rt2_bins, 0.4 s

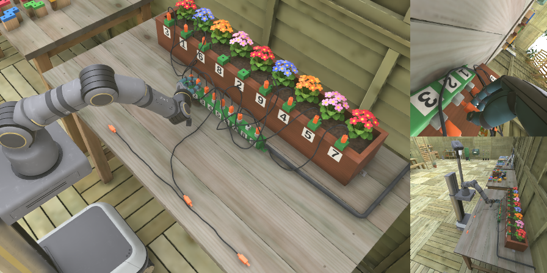R 648 -49 78, 97 5 -23, -7 99 -8, 8, tips 12 28 105, 18 48 105, 3 49 104. Base. Camera 21 -801 1035, 40 45 -79, 75 -66 0

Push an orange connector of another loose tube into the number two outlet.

0 129 128 135 128 128 128 255 128 128 128 128 128 128 128 128 128 128 128 128
